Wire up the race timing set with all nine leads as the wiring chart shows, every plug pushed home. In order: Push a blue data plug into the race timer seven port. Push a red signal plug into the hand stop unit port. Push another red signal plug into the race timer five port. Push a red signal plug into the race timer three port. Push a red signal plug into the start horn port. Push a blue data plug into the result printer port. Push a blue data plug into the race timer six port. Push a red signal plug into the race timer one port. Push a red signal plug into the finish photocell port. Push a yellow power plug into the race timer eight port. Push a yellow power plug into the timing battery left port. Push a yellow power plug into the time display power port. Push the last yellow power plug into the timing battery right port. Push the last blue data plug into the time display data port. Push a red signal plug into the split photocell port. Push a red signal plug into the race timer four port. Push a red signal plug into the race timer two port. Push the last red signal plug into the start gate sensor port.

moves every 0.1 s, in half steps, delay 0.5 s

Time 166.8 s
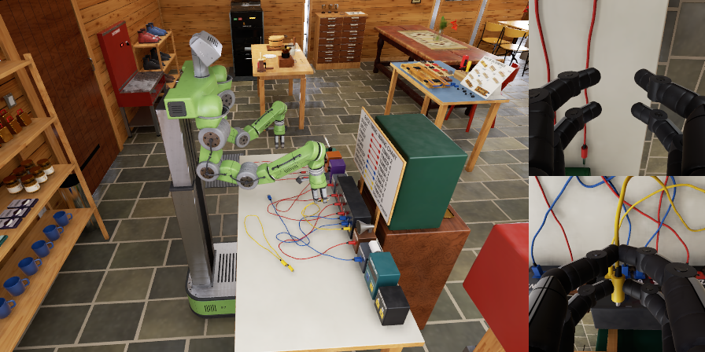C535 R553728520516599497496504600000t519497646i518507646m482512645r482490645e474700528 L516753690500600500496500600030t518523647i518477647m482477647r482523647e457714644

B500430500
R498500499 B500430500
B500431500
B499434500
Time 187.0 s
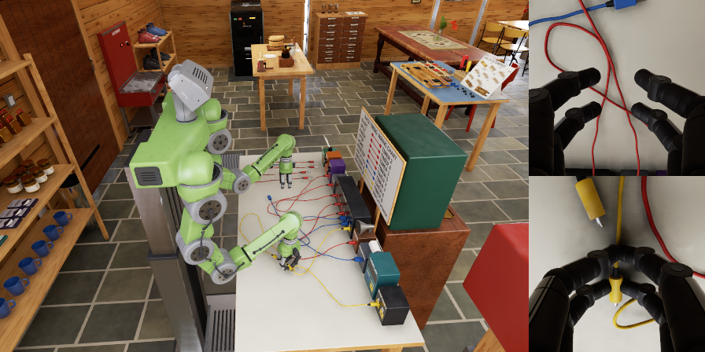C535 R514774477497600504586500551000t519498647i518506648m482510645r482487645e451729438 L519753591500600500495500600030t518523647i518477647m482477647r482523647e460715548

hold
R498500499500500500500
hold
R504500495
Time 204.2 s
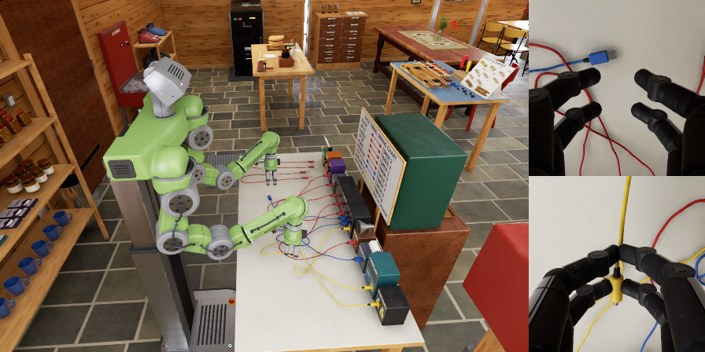C535 R522752467495600501512499599000t518498647i518507647m482510645r482488645e453710449 L500753599500600500496500600030t518523647i518477647m482477647r482523647e441715556

R576508384497490497500
R579510386497492497500
R586518397500494497500
R589526412500494497500
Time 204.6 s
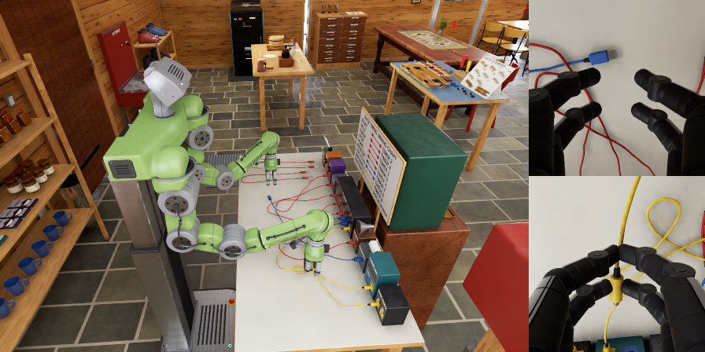C535 R537751447495600501506499600000t518498647i518507647m482510645r482488645e463707445 L500753599500600500496500600030t518523647i518477647m482477647r482523647e441715556

R579534440
R566542466498496496500
R554544484
R538536494
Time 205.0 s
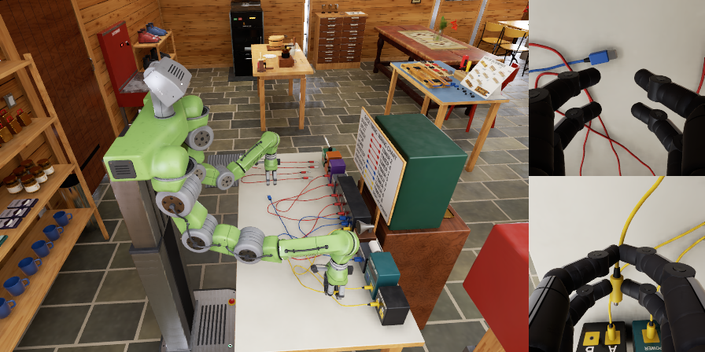C535 R553753422495600500499500600000t518498647i518507647m482510645r482488645e478702436 L500753599500600500496500600030t518523647i518477647m482477647r482523647e441715556

R524528502e541436494
R515526504499500494500e527460499 Le503500503
R506514505
hold
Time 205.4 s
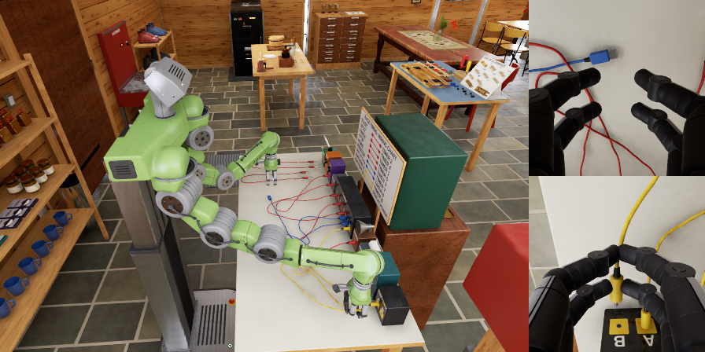C535 R569761411494600500496500600000t518498647i518507647m482510645r482488645e495691428 L500753599500600500496500600030t518523647i518477647m482477647r482523647e441715556

hold
hold
hold
hold
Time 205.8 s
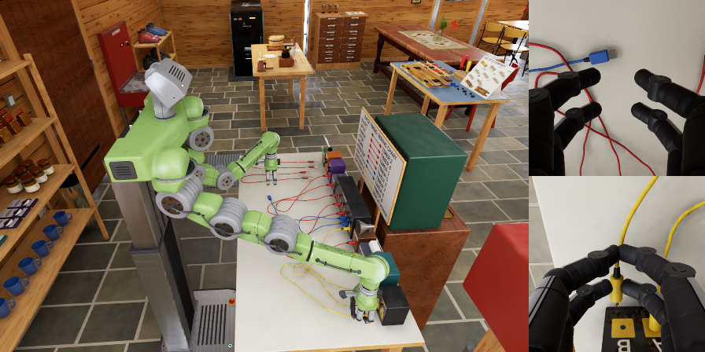C535 R574767410496600500496500600000t518498647i518507647m482510645r482488645e504680426 L500753599500600500496500600030t518523647i518477647m482477647r482523647e441715556

hold
hold
R494498501
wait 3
R499496502
hold
R499494502
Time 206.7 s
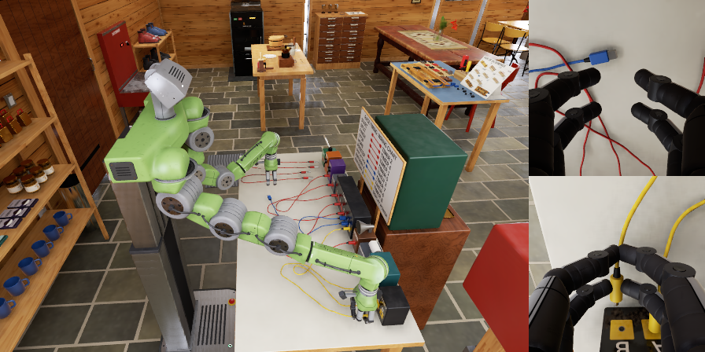C535 R574768410497600500496500600000t518498647i518507647m482510645r482488645e504681426 L500753599500600500496500600030t518523647i518477647m482477647r482523647e441715556

hold
hold
hold
hold
R492500501e490528502
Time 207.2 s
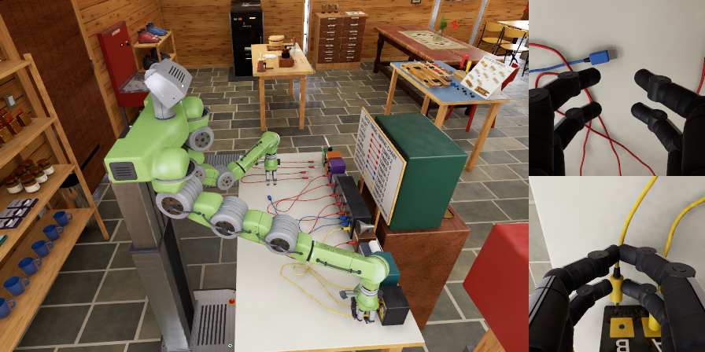C535 R575767410497600500496500600000t518498647i518507647m482510645r482488645e505680426 L500753599500600500496500600030t518523647i518477647m482477647r482523647e441715556

R489502501e483544505
R493502499
R500494500e515462497
Re517460498
hold
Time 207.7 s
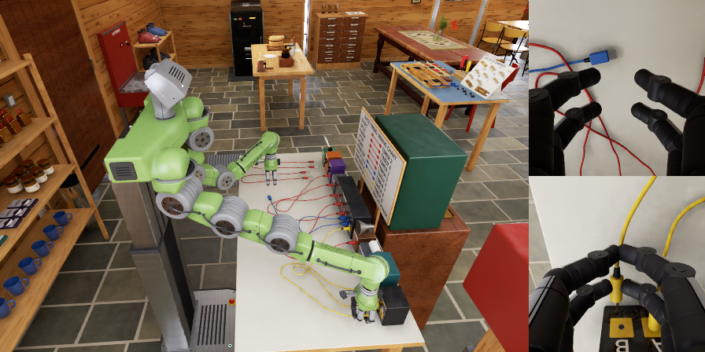C535 R575767411497600500496500600000t518498647i518507647m482510645r482488645e504681426 L500753599500600500496500600030t518523647i518477647m482477647r482523647e441715556

hold
hold
hold
hold
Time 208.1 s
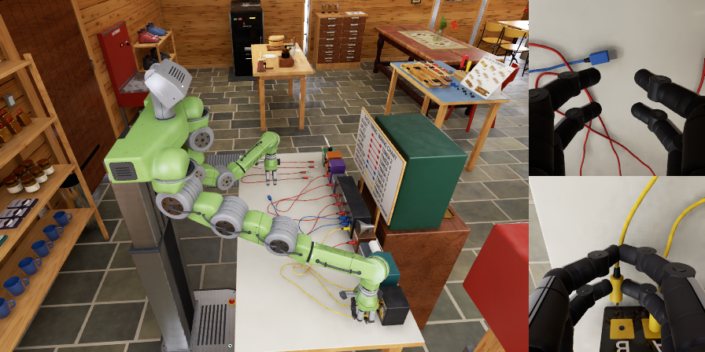C535 R575768411497600500496500600000t518498647i518507647m482510645r482488645e504681426 L500753599500600500496500600030t518523647i518477647m482477647r482523647e441715556

R484500500e472568506
R470502502e450610508
R459506503e446600510
R460500501e459566506
R458500502
R456498500
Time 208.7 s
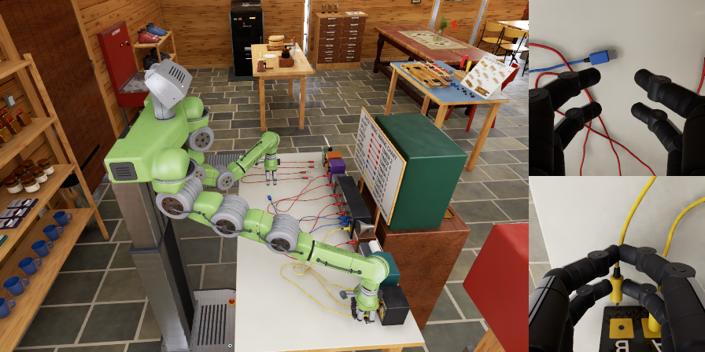C535 R575767411497600500496500600000t518498647i518507647m482510645r482488645e503684426 L500753599500600500496500600030t518523647i518477647m482477647r482523647e441715556

R459498500
R466498501
R479498501
hold
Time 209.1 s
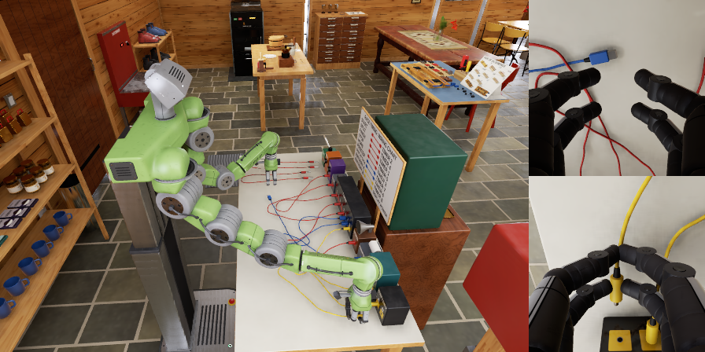C535 R569768411497600500496500600000t518498647i518507647m482510645r482488645e495699428 L500753599500600500496500600030t518523647i518477647m482477647r482523647e441715556

hold
hold
hold
hold
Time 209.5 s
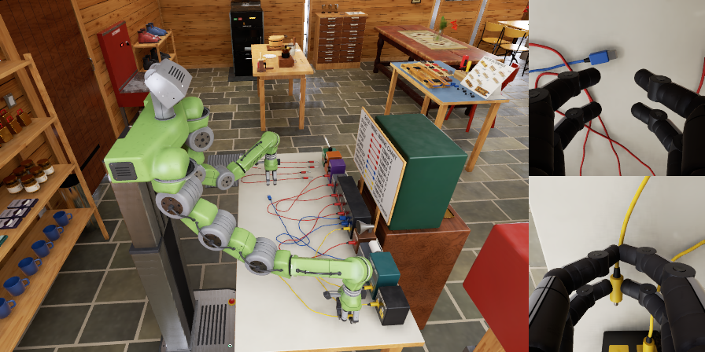C535 R560768411498600500496500600000t518498647i518507647m482510645r482488645e486709429 L500753599500600500496500600030t518523647i518477647m482477647r482523647e441715556

hold
R499498502
hold
hold
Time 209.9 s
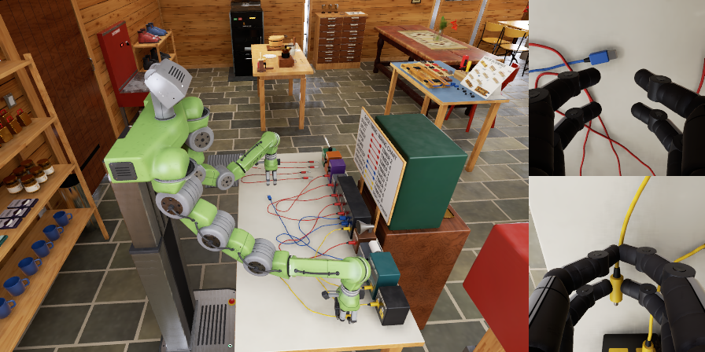C535 R560768411497600500496500600000t518498647i518507647m482510645r482488645e486709429 L500753599500600500496500600030t518523647i518477647m482477647r482523647e441715556

hold
R496498499
R495498496 B500501500
R494498495 B501502500
R494498495 B502503500
R492498494 B503503500
R492498494 B504504500
R489498491 B505505500
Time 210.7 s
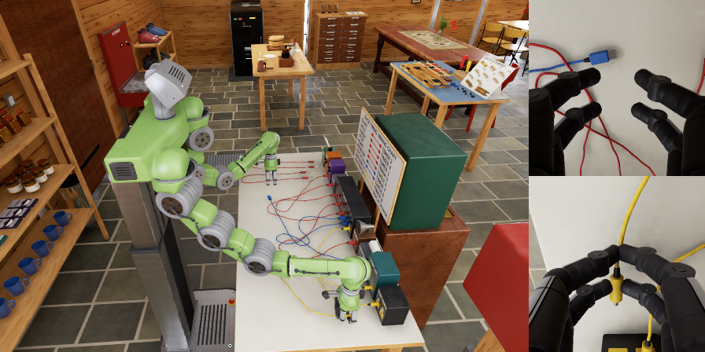C535 R560768411497600500496500600000t518498647i518507647m482510645r482488645e487708429 L500753599500600500496500600030t518523647i518477647m482477647r482523647e441715556

R489498488 B505506500
R487498487 B506507500
R484498485 B507508500
R483498483 B507508500
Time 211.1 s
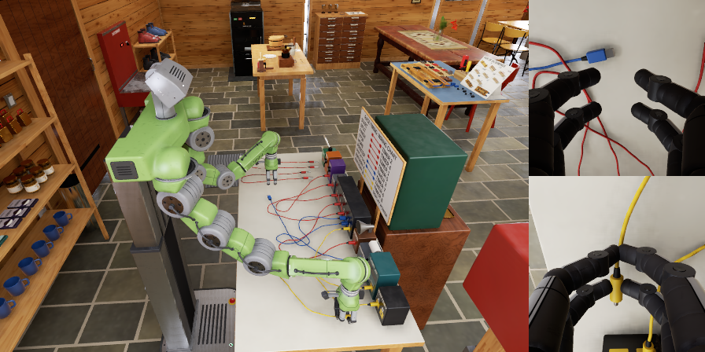C535 R560768411497600500496500600000t518498647i518507647m482510645r482488645e487709430 L501753600500600500496500600030t518523647i518477647m482477647r482523647e442715557

R484498482 B507509500
R482498481 B508509500
R481498479 B509510500
R481498479 B509510500
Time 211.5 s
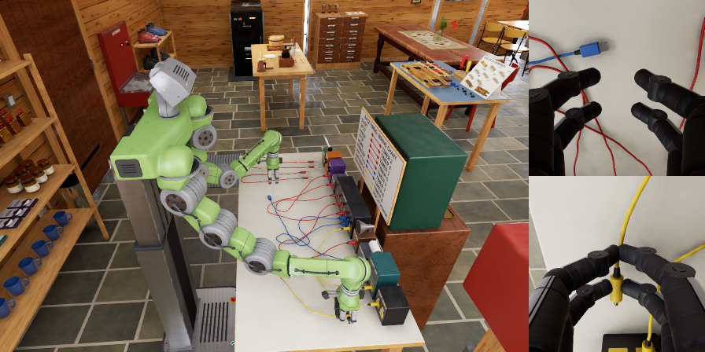C535 R560768411497600500496500600000t518498647i518507647m482510645r482488645e487710431 L503753602500600500496500600030t518523647i518477647m482477647r482523647e444715559

R479500478 B510511500
R478500477 B510512500
R479498475 B511513500
R478498477 B511513500
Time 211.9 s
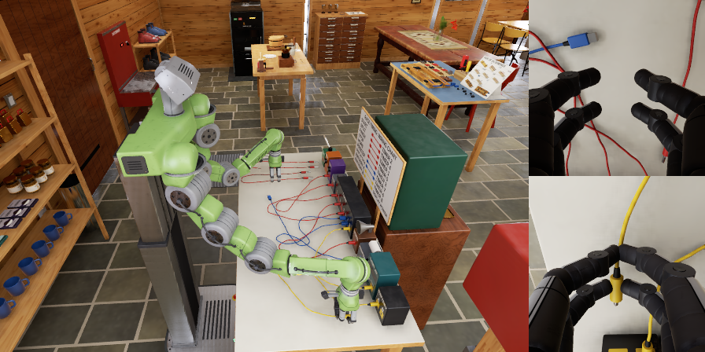C535 R560768411497600500496500600000t518498647i518507647m482510645r482488645e488712434 L506753606500600500496500600030t518523647i518477647m482477647r482523647e447715563

R476498476 B511512500
R477498474 B511513500
R476498473 B511513500
R474498472 B512513500
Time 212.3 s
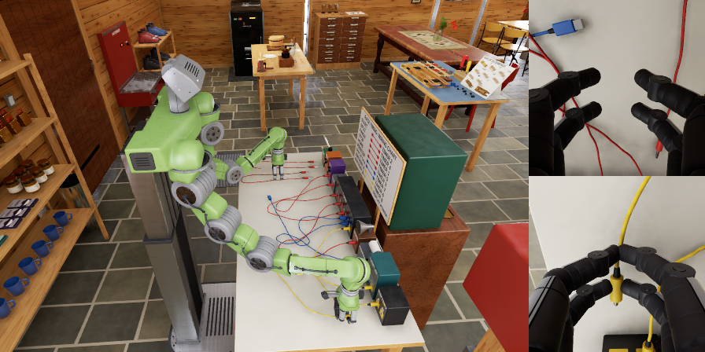C535 R560768411497600500496500600000t518498647i518507647m482510645r482488645e489714438 L511753612500600500496500600030t518523647i518477647m482477647r482523647e452715569

R476498473 B512513500
R476498473 B512514500
R477498474 B512514500
R474498474 B512513500
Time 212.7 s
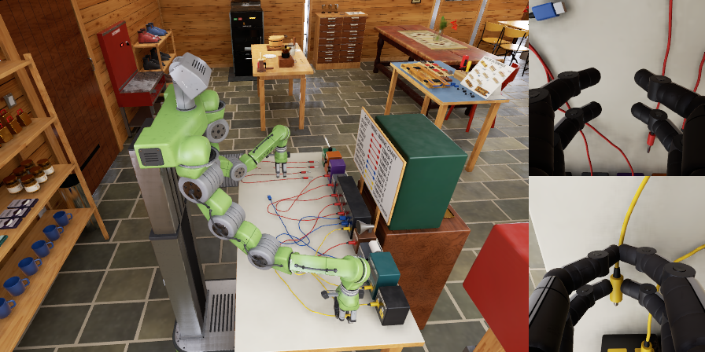C535 R560768412497600500496500600000t518498647i518507647m482510645r482488645e490715440 L515753617500600500496500600030t518523647i518477647m482477647r482523647e455715573

R474500474 B511513500
R476500473 B511513500
R477496471 B511513500
R477496474 B511513500
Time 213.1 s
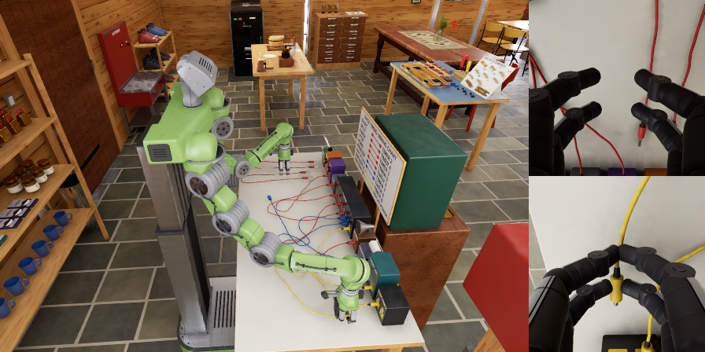C535 R560768412497600500496500600000t518498647i518507647m482510645r482488645e493716445 L520753623500600500496500600030t518523647i518477647m482477647r482523647e461715580

R478498477 B511513500
R479500478 B511512499
R479500478 B510511499
R479500478 B509511500
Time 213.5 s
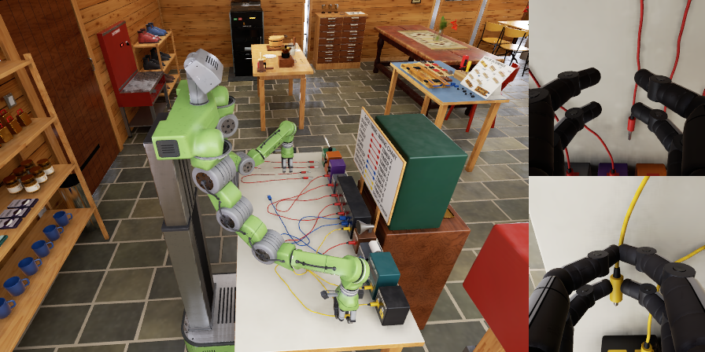C535 R559768411497600500496500600000t518498647i518507647m482510645r482488645e494717449 L525753629500600500496500600030t518523647i518477647m482477647r482523647e466715586

R481498479 B509510501
R482496481 B509510500
R484498482 B508509500
R483500483 B507509500
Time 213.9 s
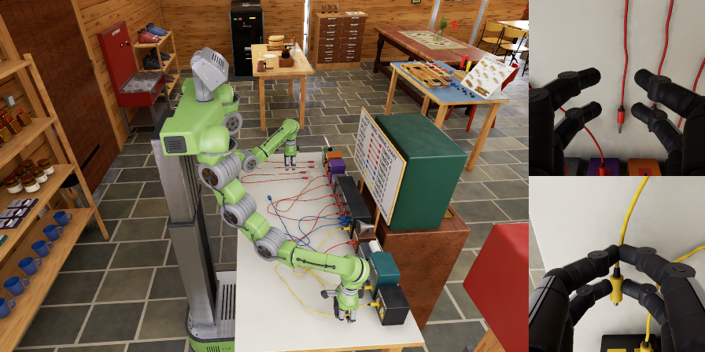C535 R559768412497600500496500600000t518498647i518507647m482510645r482488645e496717452 L529753634500600500496500600030t518523647i518477647m482477647r482523647e469715590

R484498485 B507508500
R486498486 B506507500
R487498487 B506506500
R489500488 B505505500
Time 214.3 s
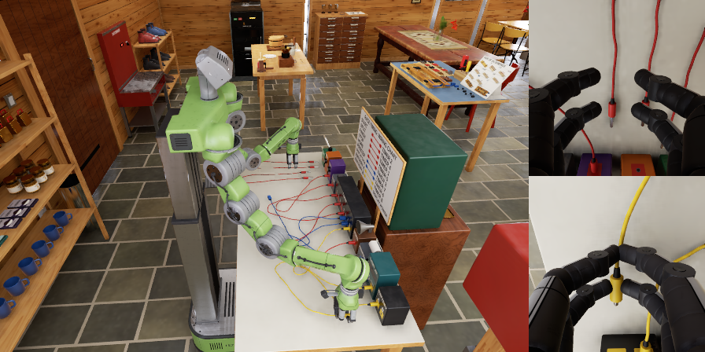C535 R559768412497600500496500600000t518498647i518507647m482510645r482488645e498718455 L532753638500600500496500600030t518523647i518477647m482477647r482523647e473715596

R490498490 B504505500
R492498494 B503504500
R492498494 B503503500
B502502500
